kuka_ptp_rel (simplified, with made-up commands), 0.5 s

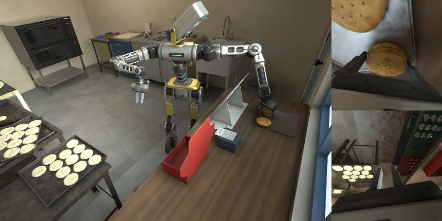R joints 78 54 -85 126 -121 83 -109, 435 -183 200, 42 1 -91, -3 100 -1, 25. L joints 64 102 -119 83 -106 47 -55, 97 691 20, -26 33 -91, -78 -62 0, 105. Torso joints 471. Base. Camera 1366 417 865, -75 -33 -57, -34 94 -9

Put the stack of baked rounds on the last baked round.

L: PTP_REL {A1 0.00, A2 0.01, A3 -0.02, A4 -0.03, A5 0.07, A6 -0.09, A7 -0.08}
L: GRIP(79.9)
